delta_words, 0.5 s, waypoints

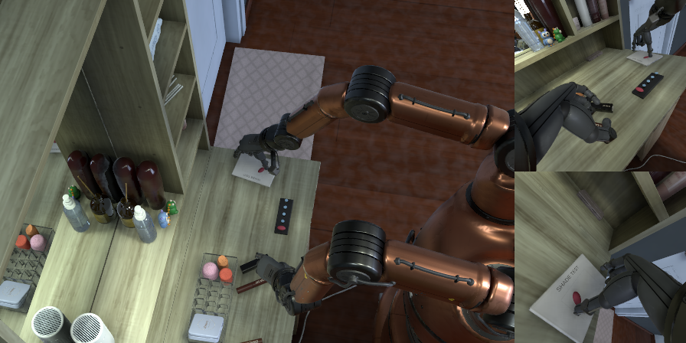R -70 1673 974, -1 100 0, -92 -1 38, 53, tips 15 -5 105, 13 85 105, 5 36 62, -8 34 55. L -2 1623 661, 22 86 45, 90 0 -44, 19, tips 13 -17 90, 14 -62 91, 5 -36 62, -9 -34 56. Camera 1693, -3 87 49, 100 3 0

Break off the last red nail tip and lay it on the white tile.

R right 2 up 5 near 1 tipaway 0 open 1t498500500i500500501m500500500r500500500 L up 1 near 1 tipaway 1t500500500i499500500m500500500r500500499
